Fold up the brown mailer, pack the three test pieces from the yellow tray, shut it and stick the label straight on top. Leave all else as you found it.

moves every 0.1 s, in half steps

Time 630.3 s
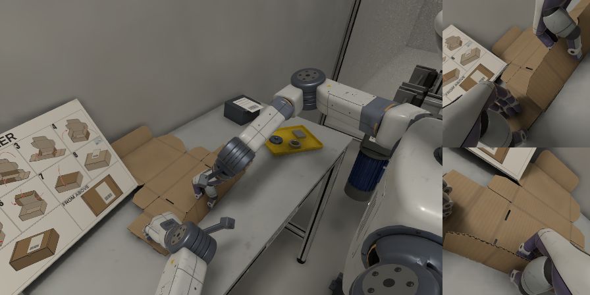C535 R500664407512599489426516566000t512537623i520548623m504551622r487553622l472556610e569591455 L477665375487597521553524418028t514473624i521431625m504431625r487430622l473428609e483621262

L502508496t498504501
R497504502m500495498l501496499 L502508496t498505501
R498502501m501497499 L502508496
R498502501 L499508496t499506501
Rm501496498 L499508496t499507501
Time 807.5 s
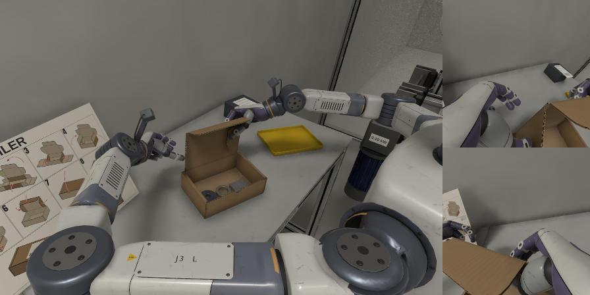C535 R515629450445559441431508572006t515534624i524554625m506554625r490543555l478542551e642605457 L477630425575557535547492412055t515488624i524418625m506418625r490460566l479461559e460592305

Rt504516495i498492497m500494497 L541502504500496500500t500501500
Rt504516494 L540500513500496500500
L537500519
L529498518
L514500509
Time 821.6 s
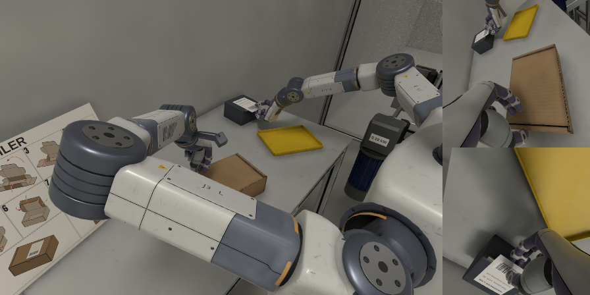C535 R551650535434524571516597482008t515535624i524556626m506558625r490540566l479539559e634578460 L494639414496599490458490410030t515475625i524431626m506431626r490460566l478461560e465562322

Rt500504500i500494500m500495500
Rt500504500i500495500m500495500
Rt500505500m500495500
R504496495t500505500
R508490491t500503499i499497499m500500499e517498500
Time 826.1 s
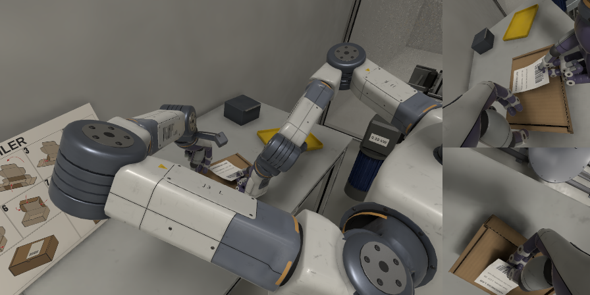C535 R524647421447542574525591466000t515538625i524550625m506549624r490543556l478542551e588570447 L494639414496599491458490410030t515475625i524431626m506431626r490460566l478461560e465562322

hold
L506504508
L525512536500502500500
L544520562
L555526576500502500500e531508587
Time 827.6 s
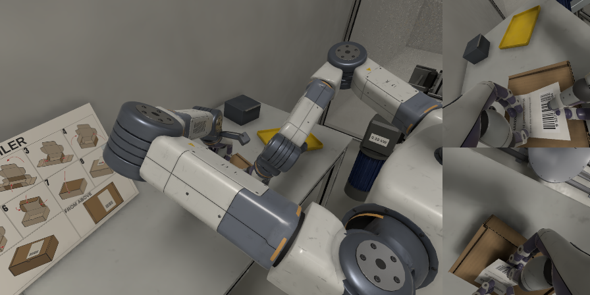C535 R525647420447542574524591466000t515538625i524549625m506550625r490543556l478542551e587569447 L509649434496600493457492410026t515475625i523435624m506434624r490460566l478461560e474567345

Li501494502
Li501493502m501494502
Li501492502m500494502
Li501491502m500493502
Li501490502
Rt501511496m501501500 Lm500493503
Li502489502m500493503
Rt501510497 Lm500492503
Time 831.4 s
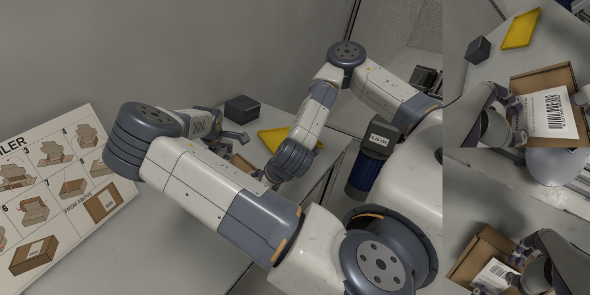C535 R530645414447542574525591466015t515532625i524562625m506562625r490540566l478539559e586568446 L510648434496600494457493410031t515475625i524428626m506429626r490460566l478461560e474567345

R518500524e526492515 Li500498500m501497501
R534500542498498501500e552486526 Li500499500
R543498550
R543500550497498500500 Lm501498501
R535500549 Li499500501
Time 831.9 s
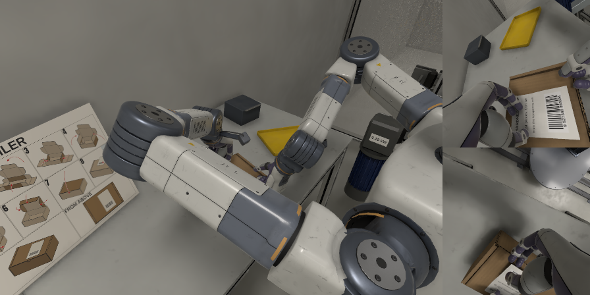C535 R538645422446542573525591466015t515532625i524562625m506562625r490540566l478539559e598566452 L510649434496600494457493410031t515475625i524429625m506430625r490460566l478461560e474567345

R521502547 L495524494493500500500
R499506541 Li499500501
R485512534
R484518519 Li500501500
R492522509e496506501 Lm500498502
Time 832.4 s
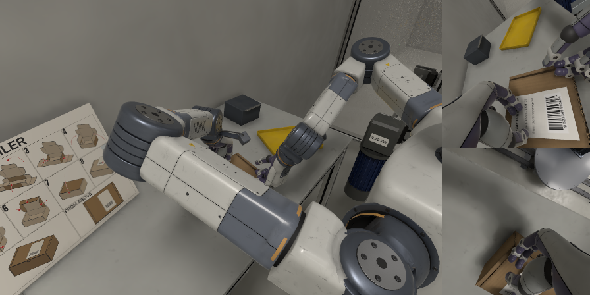C535 R539646430446543572525590465012t515532625i524562625m506557623r490540566l478539559e606567455 L510649434497600493457493410031t515475625i523429626m507430625r490460566l478461560e474568345

Rm501505502
Rm501509504 Li500502500
Rm501512505 Lm500499501
R494512509m501514505
Ri500503501m501515505 Li501502500
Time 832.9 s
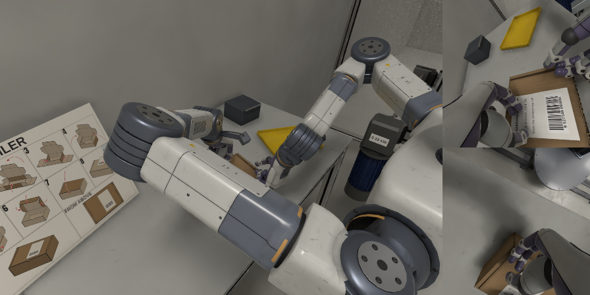C535 R539647430446543572525590465009t515532625i524560625m506553623r490540566l478539559e606567455 L510649434496600494457493410031t515475625i523429626m507430626r490460566l478461560e474568345

Rm501517506 Li501503500m499499501
Rm501518506 L498526487
Ri500503500m501519505 L504526479i500503499m499500501
Rm501520505 L508526471
Rm501521505 L511526469e503488500
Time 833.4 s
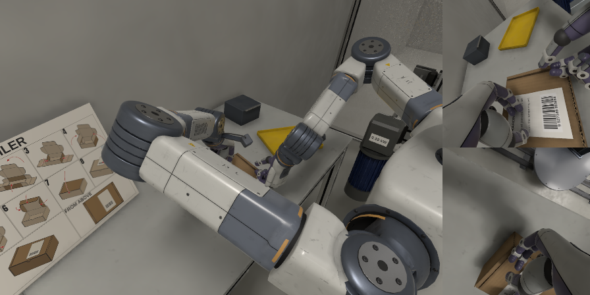C535 R539646430446544572525590464011t515532625i523561625m506555624r490540566l478539559e606567455 L511649431496600494457492410028t515475625i524433625m505431625r490460566l478461560e473566344

Rm500522505 L513524470m501499502
Rm500523505 L514526472i501498501
Rm500523505 L514526469
Ri501500501m500524505 L514526469490502500500i501496502m501497502
Rm500525505 L514528469
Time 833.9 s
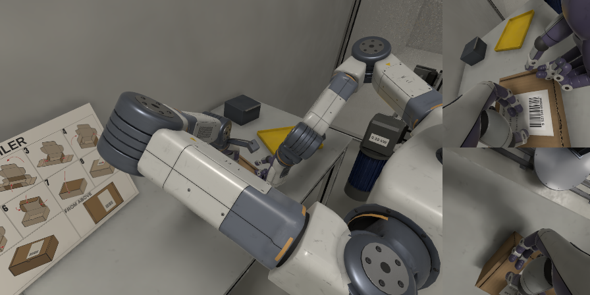C535 R539646430446544572525590464013t515532625i523563626m506557624r490540566l478539559e606567455 L515649426496600493457492410027t515475625i523434625m506432625r490460566l478461560e473562342

Rm500526505 L514528469i501496502m501496502
L514528469i501496502
Ri500499499m501527505 L514528469i502495501m502495502
Rm501527505 L514528469e498504497
Rm501528505 L515528471e495510496
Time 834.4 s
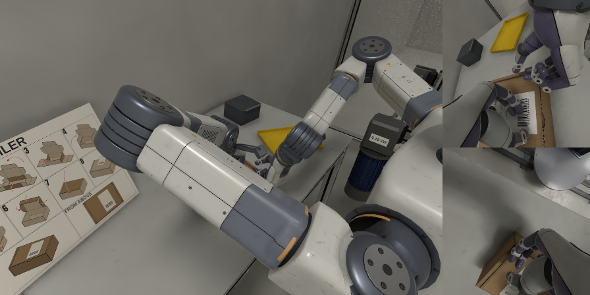C535 R539646430446544572525590464013t515532625i524561625m506558624r490540566l478539559e606566455 L519649420496600493457492410028t515475625i523432625m507432625r490460566l478461560e473559341

Rm501528505 L514528479i502495501m501495502e498512504
Rm501529505 L517528490m500495502
L520528500
Rm500529504 L522526506
L518524511m500493503
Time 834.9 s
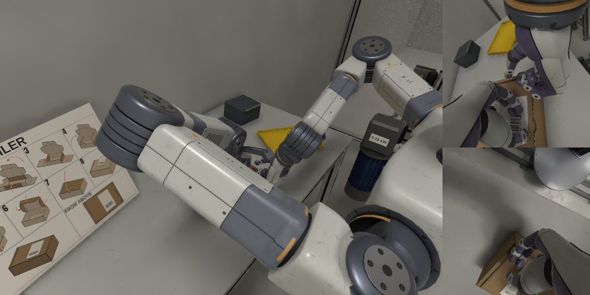C535 R539645430446544572525590464013t515532625i524561625m506559625r490540566l478539559e606566455 L523650419496600492457491410025t515475625i523435624m506434624r490460566l478461560e474559342

Rm500529504 L515524516i502490502m501491503
Rm500529504 L503524520i502488503
Rm500529504 L492522523i502486503m501488504
Rm500529504 L482522526i502484503m501487504
Rm500529504 L476524525i502483503m500487504
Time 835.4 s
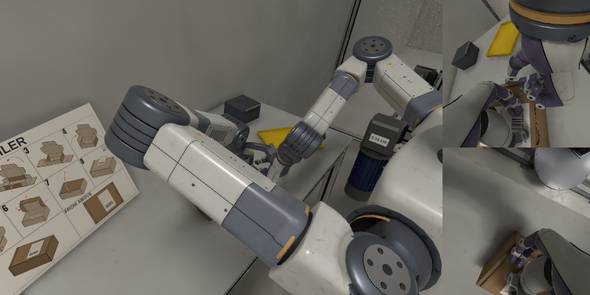C535 R539645430446543572525590465014t515532625i524561625m506560625r490540566l478539559e606566455 L524650423496600491456490411025t515475625i524436624m507434624r490460566l478461560e475561345

L475524526i502483503
L472526526m500488504
Rm500530504 L472528526i501485502m500489504
L472530526i500485502e504520515
L470530527e506514515
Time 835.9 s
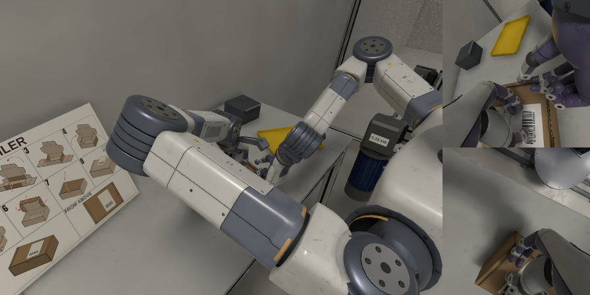C535 R539645430446543572524590465014t515532625i524561625m506561625r490540566l478539559e606566455 L521649428497600492456491411030t515475625i525430626m507429625r490460566l478461560e475565346

L470532527e506520518
Rm501530504 L470532527m499492503
Rm501529504 L470532527i499489501
L469534526i499490501
L471534525m499492503
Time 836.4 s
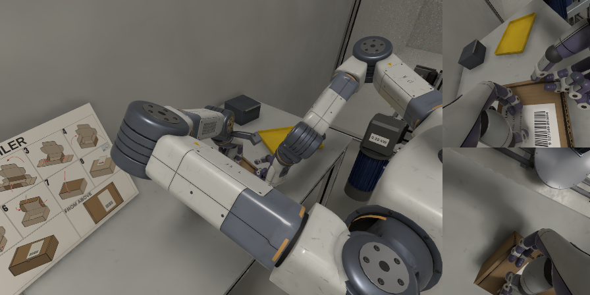C535 R539645430446542572524591465014t515532625i524561625m506561626r490540566l478539559e606566455 L517649434497600492455492411032t515475625i524427626m506430625r490460566l478461560e475569348

Rm502529504 L468534514i499492500m499492503
L466534501i499493501m500493503
L462534489i499494501
Rm502528503 L461534485i499498501m500495503
L458536481i499502500m499498502
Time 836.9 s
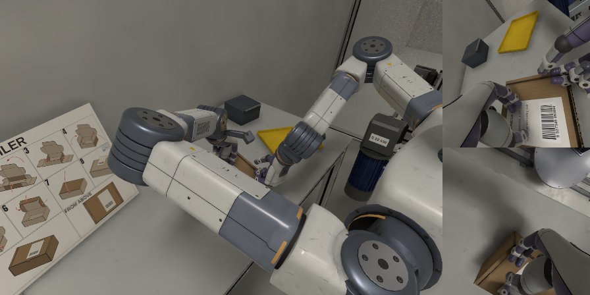C535 R539645431445542572524591465014t515532625i524561625m506562626r490540566l478539559e606566455 L513648434497600494455493411038t515475625i524420627m507425626r490460566l478461560e473570346

L460536480i499506500m499500502
Rm502528503 L460536477i499508499m498503502e493500488
L463536478i499507499m498505502e493502488
L466536475i500506499m498506502
Rm503528504 L472536476m499507501
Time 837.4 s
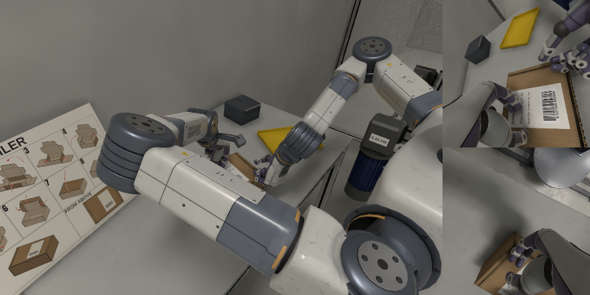C535 R538645430445543572524590464014t515532625i524561625m506561625r490540566l478539559e606567455 L507649431496600494456493411033t515475625i523429626m506425626r490460566l478461560e471570341

L485534474m499506501
L495534471m500504502
L504532469m500504502
L510532467m500502501
L513532468i501501500m501499501
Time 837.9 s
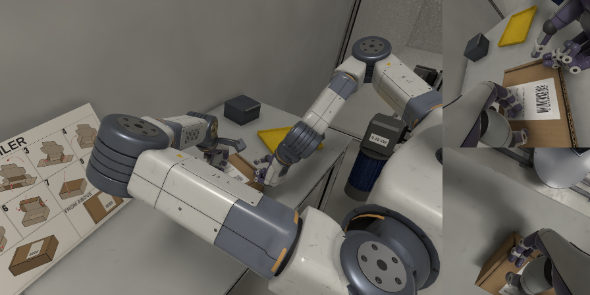C535 R538645430446543572524590464014t515532625i524561625m507561625r490540566l478539559e606566455 L507649426496600493456492410027t515475625i523431625m505435626r490460566l478461560e469568338

L514530469m501497501
Rm502528504 L514530469m501495501e502490499
L514528469m501494502
L515528471i502497501m501493502
Rm501528504 L515526471
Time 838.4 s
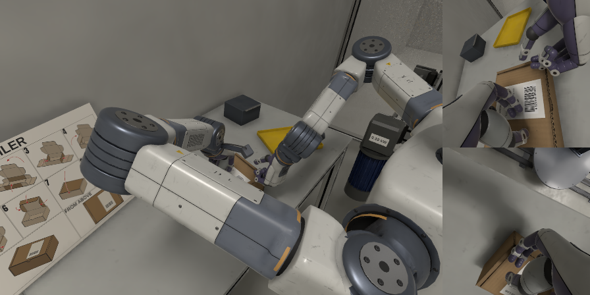C535 R538645430446543572524590464014t515532625i524561625m507561625r490540566l478539559e606566455 L511649420496600493457492410026t515475625i523433624m506434625r490460566l478461560e469565336

L515526471i502496501m501493502
L515526471i501495502
L515526471m501494503
L515526471i501495502m501494503
L510526477
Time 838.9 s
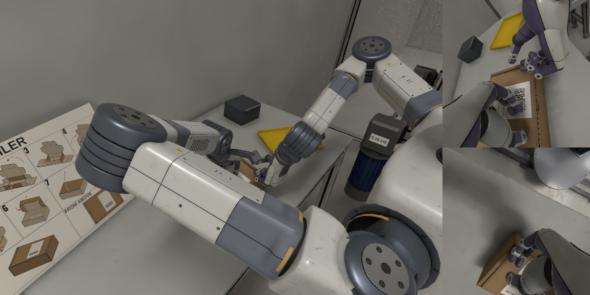C535 R539645430446543572524590464014t515532625i524561625m506561625r490540566l478539559e606566455 L515649414496600493457492410029t515475625i523432625m506430625r490460566l478461560e469562334

Li502495501
hold
Lm501496502
hold
Rm501529504
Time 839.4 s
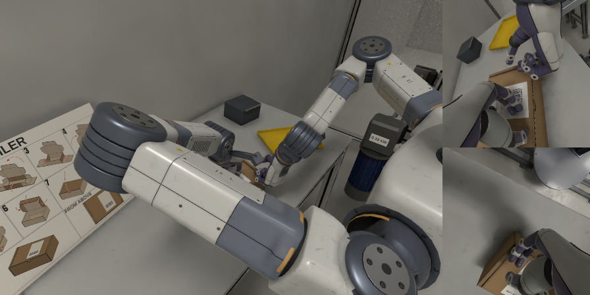C535 R539645430446543572525590464014t515532625i524561625m506561625r490540566l478539559e606566455 L515649413496600493457492410029t515475625i524431625m506430625r490460566l478461560e469562333

R499512506 L498514494t500511499i501483500m501484501e504496505
R499494506 L496492491t500523500i502468499m501469500
R510482513 L476476475496496501500t500528500i503458496m500461499
R528480521m500520502 L445468451507486502500i500470495m500464495e470498407
R551484534m501511501 L421468422517478502500t500510499i498497499m499492498e455526354
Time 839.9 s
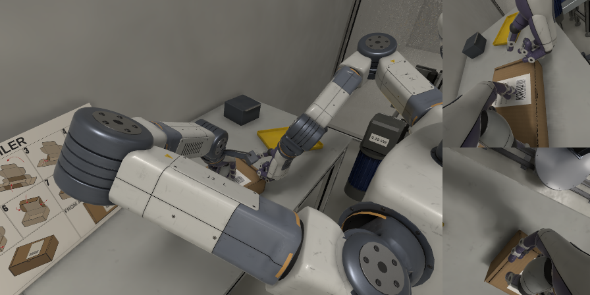C535 R542641434446544572525590464025t515532625i524561625m506582629r490540566l478539559e611564455 L508645407495600494462492408096t515504625i526389622m507388623r490460566l478461560e467560325

R568488544m501502500 L405470404522474503500i497510503m499508501e459546320
R577490555m501495500 L396476396525472504500m499513503e479554303
R577492559m500484498 L393478398525472504500e503566302
R562496546m499481497 L394480400522472503500i500502500m500503500
R532498523m499484496 L393480398522472503500
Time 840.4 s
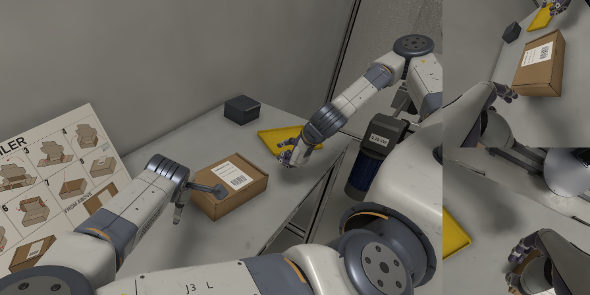C535 R559639446446543572525590465017t515532625i524561625m506567627r490540566l478539559e637564457 L482638382492599514485512402090t515505624i523401625m506400625r490460566l478461560e464574278

R509500506 L393480395525472504500
L392482396525472504500
L392486401524472505500
L395490411522472503500
L397498420522474503500e569550433
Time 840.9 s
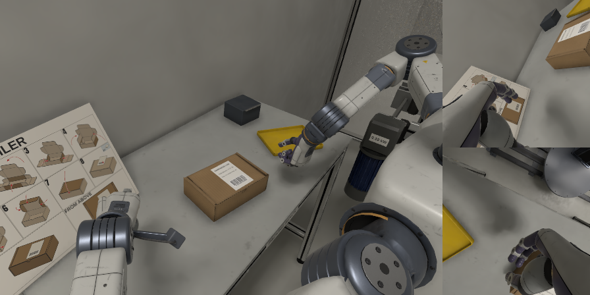C535 R559639446446543572525590465014t515532625i524561625m506562625r490540566l478539559e638564457 L455634359484593532508533406090t515506624i524401625m506400625r490460566l478461560e483590243

L395506427521476502500e553542455
L395512431520478503500e541534469
L397516433520478503500e533530477
L398514434521476504500e528534484
R500502500 L399512433520476503500e523538490
